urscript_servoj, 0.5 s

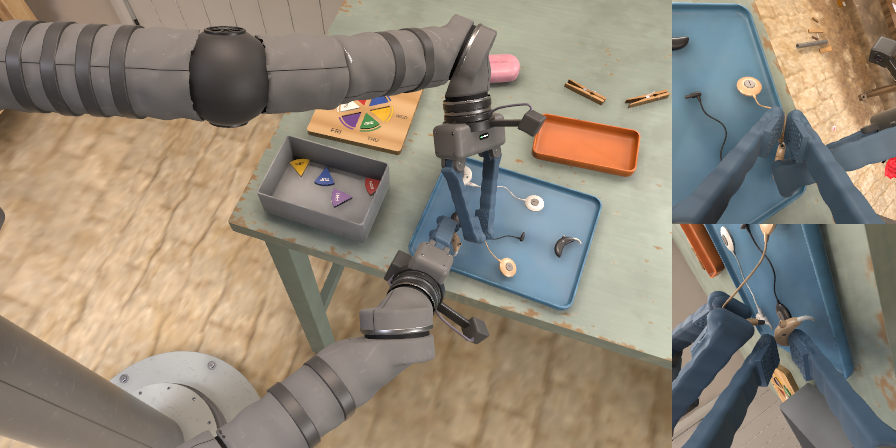R joints 59 -8 -69 41 -95 42 -143, 646 268 44, 21 83 -52, -35 -44 -83, 11. L joints 89 -3 126 50 70 106 -124, 694 257 72, 17 -68 -72, -67 -61 42, 2. Camera 618 -165 858, -14 47 -87, 99 12 -10
servoj([1.0259, -0.1468, -1.2067, 0.7226, -1.6568, 0.7301, -2.4874]) # right
rq_move(232) # right
servoj([1.5552, -0.0500, 2.1958, 0.8678, 1.2284, 1.8480, -2.1686]) # left
rq_move(251) # left

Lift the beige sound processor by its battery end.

servoj([1.0080, -0.1511, -1.1736, 0.7047, -1.6135, 0.7325, -2.6509]) # right
rq_move(245) # right
servoj([1.5635, -0.0557, 2.2017, 0.8957, 1.2333, 1.8507, -2.1842]) # left
rq_move(255) # left
